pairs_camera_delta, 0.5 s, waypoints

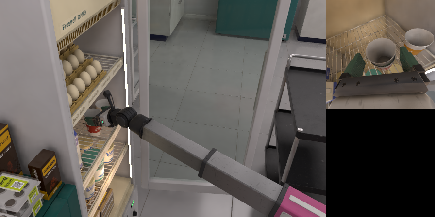R -293 31 1419, -79 -2 61, 55 -46 70, 88. Camera 1821, 2 -83 -56

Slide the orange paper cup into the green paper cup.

position x=+79 y=-4 z=+31 rotation rx=+0.0 ry=+2.9 rz=+1.8
